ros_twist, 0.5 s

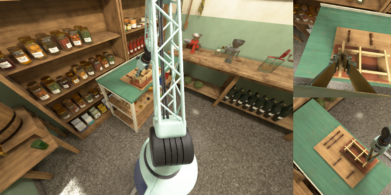R 641 -525 133, 47 -1 -88, -1 -100 1, 9. Camera 27 146 768, 40 -54 -74, -81 -59 0

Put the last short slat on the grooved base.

twist: {linear: {x: 0.000, y: 0.000, z: -0.025}, angular: {x: 0.00, y: 0.00, z: 0.00}}
gripper: {position: 0.000}
